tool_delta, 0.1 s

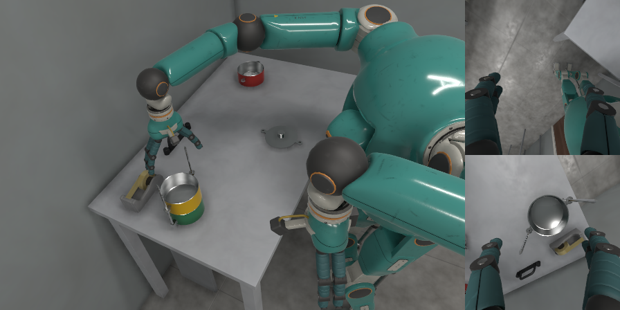R -226 676 657, -1 100 0, -86 -1 -51, 126, tips 0 -75 146, 12 74 147, -12 74 147. L 95 564 284, 0 100 0, -4 0 100, 126, tips 0 75 145, 12 -74 147, -12 -74 147. Base. Camera 903, -7 72 69, 100 10 0

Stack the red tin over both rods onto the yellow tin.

R467463508500500500500t500501500i500499500m500499500 L500501500500500500500 B500500500
